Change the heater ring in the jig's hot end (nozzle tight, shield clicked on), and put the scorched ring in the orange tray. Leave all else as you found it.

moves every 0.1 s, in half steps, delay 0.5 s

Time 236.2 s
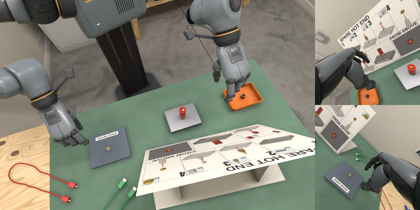C562 R429622292502600495542495409024t517518623i526574625m506544575r487541567e339553353 L540613319502600495466505594039t516492623i527416625m506456575r487460567e565570430

done
